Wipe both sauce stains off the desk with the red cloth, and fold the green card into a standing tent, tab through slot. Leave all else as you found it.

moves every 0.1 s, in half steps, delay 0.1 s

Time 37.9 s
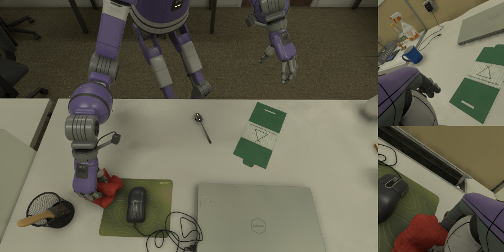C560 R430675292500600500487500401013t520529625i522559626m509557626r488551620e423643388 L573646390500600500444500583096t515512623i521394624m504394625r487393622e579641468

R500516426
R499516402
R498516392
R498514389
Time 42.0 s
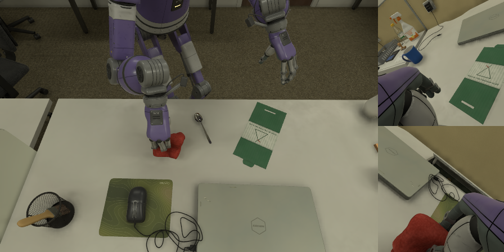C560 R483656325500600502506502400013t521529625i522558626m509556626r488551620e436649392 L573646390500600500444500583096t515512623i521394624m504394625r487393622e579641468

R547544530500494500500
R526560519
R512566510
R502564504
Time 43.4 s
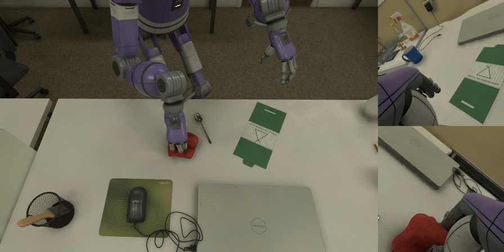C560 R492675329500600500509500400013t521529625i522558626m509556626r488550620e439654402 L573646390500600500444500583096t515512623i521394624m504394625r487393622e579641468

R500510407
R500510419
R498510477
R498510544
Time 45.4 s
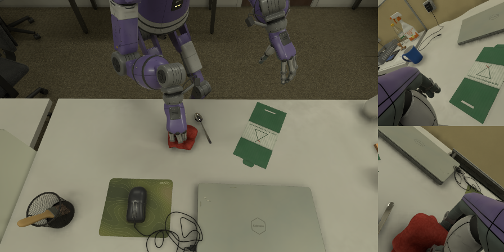C560 R491675340500600499509499400013t521529625i522559626m509556626r488550620e437656411 L573646390500600500444500583096t515512623i521394624m504394625r487393622e579641468

hold
R499478502
R494452501
R478428493
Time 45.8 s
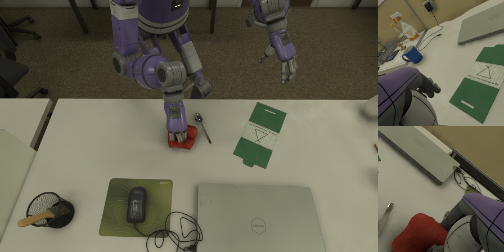C560 R491671340500600500509500400013t521529625i522558626m509556626r488550620e438655409 L573646390500600500444500583096t515512623i521394624m504394625r487393622e579641468

R457420482500504500500
R429440471500508500500
R407472464502510501500
R393492460502512501500
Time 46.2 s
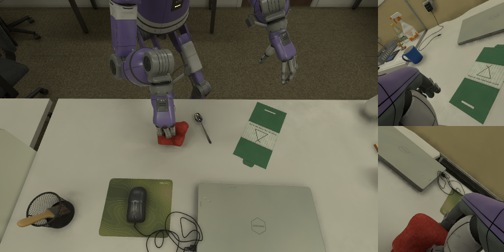C560 R481659336500600500506500400013t521529625i522558626m509556626r488551620e436654404 L573646390500600500444500583096t515512623i521394624m504394625r487393622e579641468

R392498461500512500500
R390500465499512502500
R389500473501512503500
R386500481501514503500
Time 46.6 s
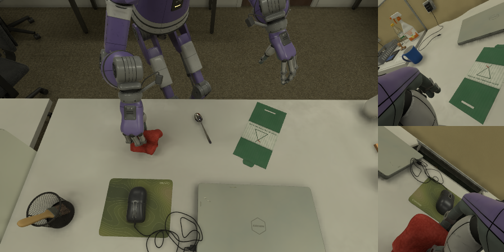C560 R455659328500600501497501400013t520529625i522558626m509556626r488551620e423650405 L573646390500600500444500583096t515512623i521394624m504394625r487393622e579641468

R388500490499514502500
R387500498500512500500
R387500506500512500500
R388500511499512502500
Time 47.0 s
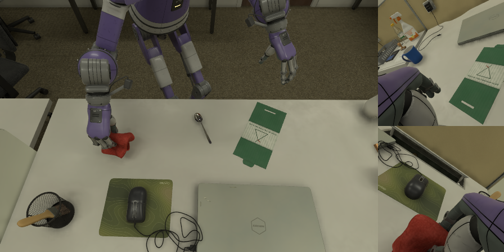C560 R435659327500600502489502401013t520529625i522558626m509556626r488551620e416648410 L573646390500600500444500583096t515512623i521394624m504394625r487393622e579641468

R388502516499512502500
R393508519502512501500
R401520517502510501500
R426540512501508503500
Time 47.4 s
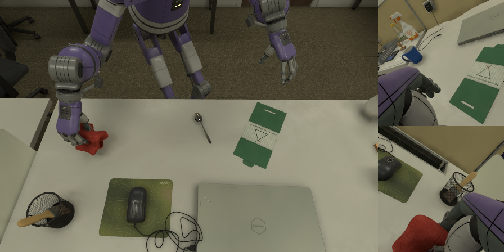C560 R409660330500600502480502402014t519529625i522558626m509556626r488551620e409646419 L573646390500600500444500583096t515512623i521394624m504394625r487393622e579641468

R457556508499506502500
R481562504
R493554503
R499536502
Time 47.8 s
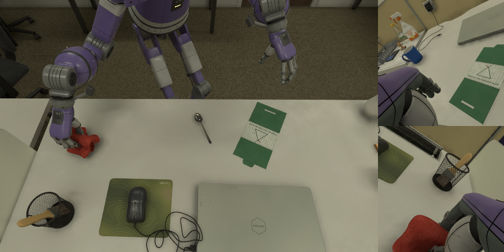C560 R403672331500600501478501402014t519529625i522558626m509557626r488551620e411647425 L573646390500600500444500583096t515512623i521394624m504394625r487393622e579641468

R502514501
hold
hold
Rt502547477i497473487m496485493r500497499
Rt500536486i498482492m496490495r500503500
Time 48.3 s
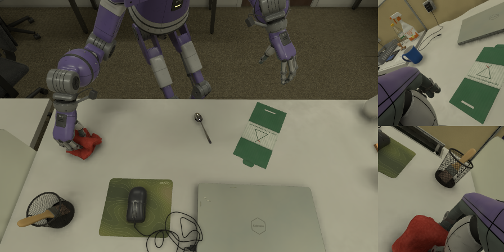C560 R403673331499600501478501402014t519529625i522558626m509557626r488551620e411647426 L573646390500600500444500583096t515512623i521394624m504394625r487393622e579641468

Rt497512496i499500498m496505499r500510501
Rt497495499i499512499m498513499r500520501
Rt497492499i498513499m498514499r500517500
Rt497491499i499511499m498512499r500514499
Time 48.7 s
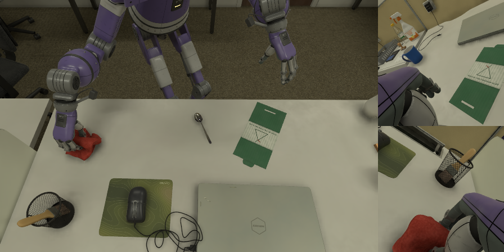C560 R404673331499600501478501403025t517526625i521567626m505566626r488566622e411648426 L573646390500600500444500583096t515512623i521394624m504394625r487393622e579641468

Rt497493499i499508499r500505500
Rt499497500i500502500m500501500r500501500
R500498500t500498500i500501500m501501500r500501501 L501500498499502502500
R498482499t501494500i501505500m501506500r500507500 L504502491499512509500
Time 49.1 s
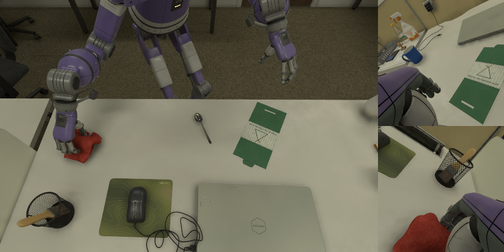C560 R404674331499600501478501403041t514518624i520575625m504575625r488574621e411648426 L573646390500600500444500583096t515512623i521394624m504394625r487393622e579641468

R498464499t500489500i500511500m500512500r500513500 L507502481499522516500
R500446500t500484500i500516500m500516500r500516500 L509502475497528519500
R504432498t500482500i500518500m500517500r500517500 L509502475495530523500
R517420492501498498500t500486500i500513500m500513500r500513500 L509504475495530523500
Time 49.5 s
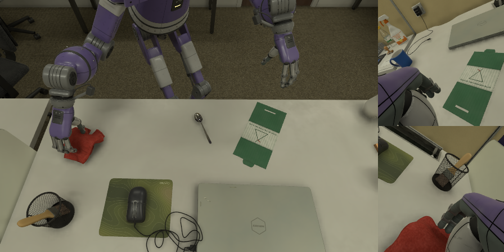C560 R403665331499600501478501403067t515506624i521588625m504588625r488588622e408646422 L574647386489599500458496591096t515512623i521394624m504394625r487393622e581640469

R535418482503496499500 L510504473495532523500
R563440469503492499500 L508502472495532523500
R585472460503490499500 L508502472495530523500
R596488455503490499500 L508504472496530521500
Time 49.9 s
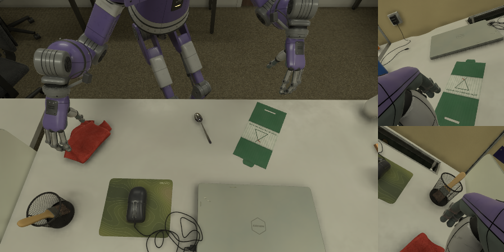C560 R413652327500600502481502402088t515495624i521598625m504598625r487599622e406642410 L575647380473596501481494598096t515512623i521394624m504394625r487393622e583638467

R599490454503490499500 L510504473496530521500
R599492457503490499500 L509504475498530522500
R604492460503488499500 L507504474496530524500
R606494468503488499500 L507504474496528521500
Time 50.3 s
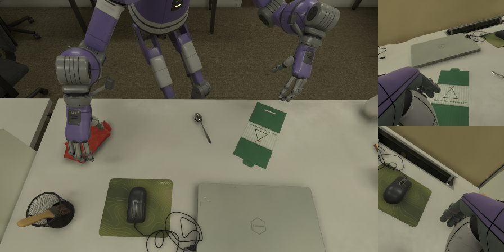C560 R431650319499600504488504401088t515495624i521598625m504598625r487599622e410641399 L576648376460592505501494600096t515512623i521394624m504394625r487393622e583636462

R606494473503490499500 L508504477495524518500
R607496481503490499500 L504502486497516512500
R611496486501488498500 L502500494
R609498494502488497500
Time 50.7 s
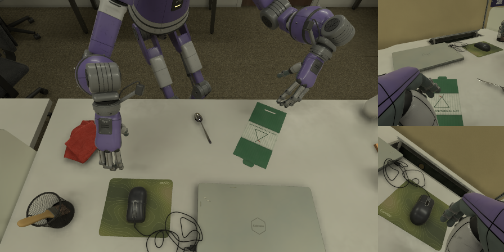C560 R455649313498600507496507400088t515495624i521598625m504598625r487599622e421639384 L577648371449585511519498598096t515512623i521394624m504394625r487393622e584632454

R611498498502490497500
R609500504503490499500
R611500509503490499500
R609500515503490499500
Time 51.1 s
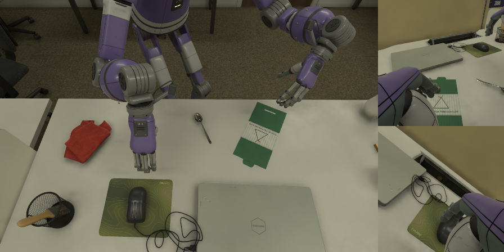C560 R475648313498600508503508400088t515495624i521598625m504598625r487599622e432639378 L577648371450586511519498598096t515512623i521394624m504394625r487393622e584632454

R610500521503488499500
R606500528503488499500
R605498532501490498500
R602500537501490498500
